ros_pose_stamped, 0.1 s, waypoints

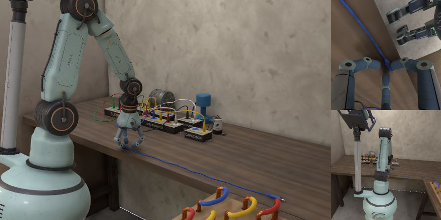R 259 -29 14, -1 11 -99, -52 85 10, 27, tips 0 -22 133, 19 11 132, -19 11 132. Base. Camera -723 -1104 560, 72 64 -26, 66 -75 -1
pose: {position: {x: 0.2594, y: -0.0293, z: 0.0145}, orientation: {x: -0.272, y: 0.961, z: 0.053, w: 0.009}}
gripper: {position: 0.0274}
thumb: {thumb_x: 0.0000, thumb_y: -0.0217, thumb_z: 0.1327}
index: {index_x: 0.0188, index_y: 0.0110, index_z: 0.1323}
middle: {middle_x: -0.0187, middle_y: 0.0108, middle_z: 0.1323}
base: {forward: 0.0000, left: 0.0000, turn_left: 0.000}

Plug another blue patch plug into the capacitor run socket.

pose: {position: {x: 0.2582, y: -0.0314, z: -0.0036}, orientation: {x: -0.278, y: 0.959, z: 0.049, w: 0.009}}
gripper: {position: 0.0279}
thumb: {thumb_x: 0.0000, thumb_y: -0.0215, thumb_z: 0.1325}
index: {index_x: 0.0195, index_y: 0.0106, index_z: 0.1321}
middle: {middle_x: -0.0192, middle_y: 0.0112, middle_z: 0.1322}
base: {forward: 0.0001, left: 0.0000, turn_left: 0.000}
